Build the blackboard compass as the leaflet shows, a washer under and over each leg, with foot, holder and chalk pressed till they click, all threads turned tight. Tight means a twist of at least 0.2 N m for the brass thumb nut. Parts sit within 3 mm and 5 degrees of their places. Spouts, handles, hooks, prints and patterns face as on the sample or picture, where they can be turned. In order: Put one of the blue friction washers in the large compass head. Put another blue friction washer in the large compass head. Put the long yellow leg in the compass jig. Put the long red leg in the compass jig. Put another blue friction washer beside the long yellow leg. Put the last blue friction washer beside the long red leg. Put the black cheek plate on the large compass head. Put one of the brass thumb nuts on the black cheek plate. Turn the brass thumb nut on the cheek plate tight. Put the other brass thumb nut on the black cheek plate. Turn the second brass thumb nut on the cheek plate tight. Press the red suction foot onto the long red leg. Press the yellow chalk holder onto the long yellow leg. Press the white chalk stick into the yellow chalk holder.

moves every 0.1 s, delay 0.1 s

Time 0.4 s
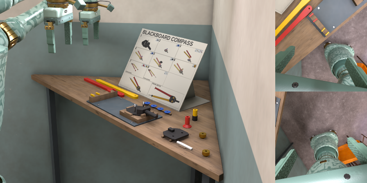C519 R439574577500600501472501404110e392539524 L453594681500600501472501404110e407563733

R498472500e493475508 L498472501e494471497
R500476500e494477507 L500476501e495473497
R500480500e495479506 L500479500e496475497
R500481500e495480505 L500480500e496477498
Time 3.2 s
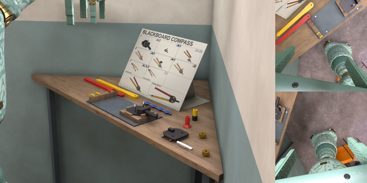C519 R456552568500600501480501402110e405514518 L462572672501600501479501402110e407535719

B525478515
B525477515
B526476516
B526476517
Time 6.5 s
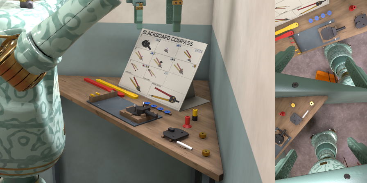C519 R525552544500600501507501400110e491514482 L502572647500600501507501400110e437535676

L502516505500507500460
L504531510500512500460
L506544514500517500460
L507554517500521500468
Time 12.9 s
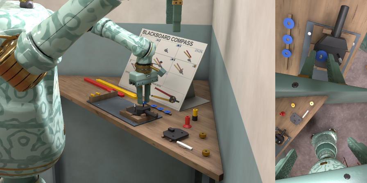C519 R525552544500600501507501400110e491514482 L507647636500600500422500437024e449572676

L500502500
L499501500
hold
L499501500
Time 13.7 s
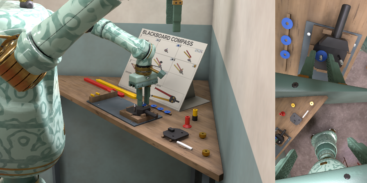C519 R525552544500600501507501400110e491514482 L507649636500600500422500437024e450573676

L500505500
L500505500
L499505500
L499505500
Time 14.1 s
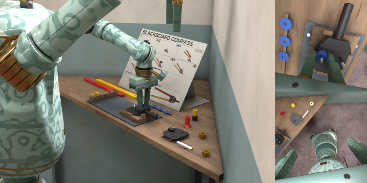C519 R525552544500600501507501400110e491514482 L507651636500600500422500437024e450574676

L500505500
L500504500
hold
hold
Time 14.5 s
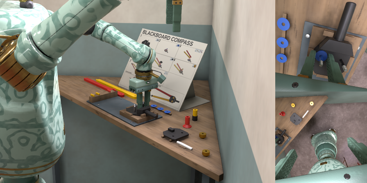C519 R525552544500600501507501400110e491514482 L507654636500600500422500437024e450575675

L499500500500500500511
hold
hold
hold
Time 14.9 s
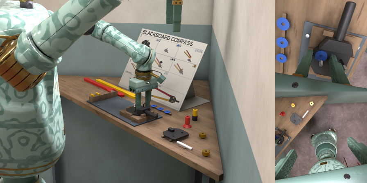C519 R525552544500600501507501400110e491514482 L507654636500600500422500437035e450575675

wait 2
L500493500
L500485500
L500475501
L502469504
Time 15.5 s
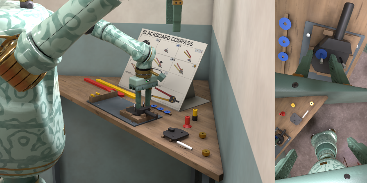C519 R525552544500600501507501400110e491514482 L507651636500600500422500437035e450573676

L510476520
L518489537
L522499545
L521506544
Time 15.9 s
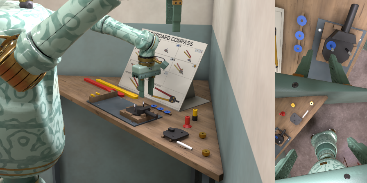C519 R525552544500600501507501400110e491514482 L512641645500600500422500437035e448570677

L514519531501500499500
L507528516
L502526506e506509496
L500519501
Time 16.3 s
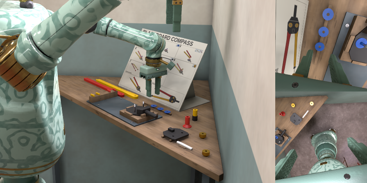C519 R525552544500600501507501400110e491514482 L518649658500600500422500437035e450574675

L500509500
hold
hold
hold
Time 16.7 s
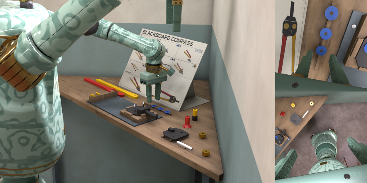C519 R525552544500600501507501400110e491514482 L519654659501600500422500437035e451575675

hold
hold
L500500499
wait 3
L500505499
L501510499
L501512499
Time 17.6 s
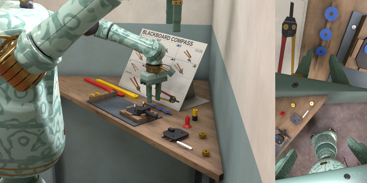C519 R525552544500600501507501400110e491514482 L519655658501600500422500437035e451576674

L500511500
L499507500
hold
L500499500
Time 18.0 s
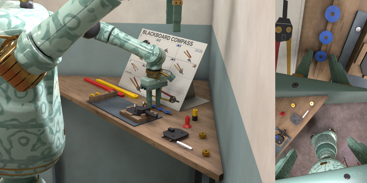C519 R525552544500600501507501400110e491514482 L519660658500600500422500437035e452578673

hold
hold
hold
L500499500500500500481
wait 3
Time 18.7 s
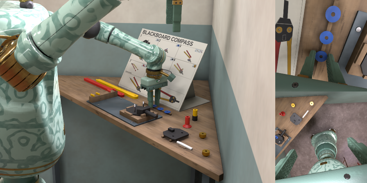C519 R525552544500600501507501400110e491514482 L519659658500600500422500437025e452578673

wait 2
L499493500
L499484499
L499472499
L498464497500500501500
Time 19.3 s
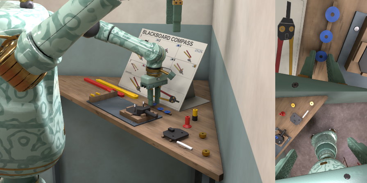C519 R525552544500600501507501400110e491514482 L519656658501600500422501437025e452577674

L491466487
L483474475
L474486461
L467495452
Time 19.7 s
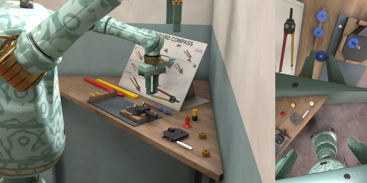C519 R525552544500600501507501400110e491514482 L515643653500600501422501437025e448571677

L467500452
L471502458e502496499
L479505470
L487507482
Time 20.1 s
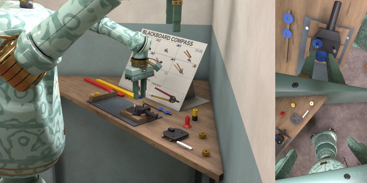C519 R525552544500600501507501400110e491514482 L502642634500600501422501437025e446569678

L494506492
hold
hold
hold
